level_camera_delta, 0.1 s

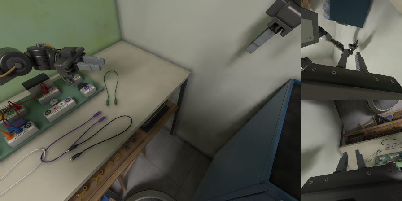R 302 216 389, -26 94 22, -65 0 -76, 25. L -173 286 396, 98 0 -17, 17 0 99, 24. Base. Camera 536, 0 77 64, 100 0 0

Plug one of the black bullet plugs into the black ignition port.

R501499498500500500500 L501499499500500500500 B501500576
